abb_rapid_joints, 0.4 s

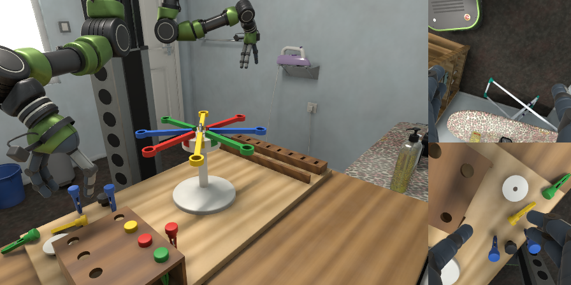R joints 81 6 84 39 -92 88, 212 -622 153, -1 0 -100, -98 -21 1, 66, tips 0 -42 145, 12 41 147, -12 41 147. L joints 21 -19 126 -33 -85 -125, 329 381 260, 0 0 -100, 17 99 0, 126, tips 0 75 145, 12 -74 147, -12 -74 147. Torso joints 842. Base. Camera 655 -944 449, -34 85 -41, 93 36 -3
T_ROB_R: MoveAbsJ [81.2,6.2,83.9,39.5,-92.3,87.8], vmax, fine, tool0;
T_ROB_R: g_MoveTo 66.1;
T_ROB_R: Set_thumb [0.0,-42.1,145.4];
T_ROB_R: Set_index [11.5,41.0,146.7];
T_ROB_R: Set_middle [-11.5,41.1,146.8];
T_ROB_L: MoveAbsJ [21.4,-18.7,126.3,-33.3,-85.1,-124.8], vmax, fine, tool0;
T_ROB_L: g_MoveTo 126.1;
T_ROB_L: Set_thumb [0.0,75.2,145.4];
T_ROB_L: Set_index [11.5,-74.1,146.5];
T_ROB_L: Set_middle [-11.5,-74.1,146.5];
Set_torso [841.6];
Set_base [0.0,0.0,0.0];

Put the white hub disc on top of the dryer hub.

T_ROB_R: MoveAbsJ [85.7,17.6,52.9,38.5,-84.4,66.3], vmax, fine, tool0;
T_ROB_R: g_MoveTo 66.6;
T_ROB_R: Set_thumb [0.0,-42.4,145.4];
T_ROB_R: Set_index [11.5,41.1,146.7];
T_ROB_R: Set_middle [-11.5,41.6,146.7];
T_ROB_L: MoveAbsJ [21.3,-18.7,126.2,-33.4,-85.1,-124.7], vmax, fine, tool0;
Set_base [-0.2,-0.1,0.0];
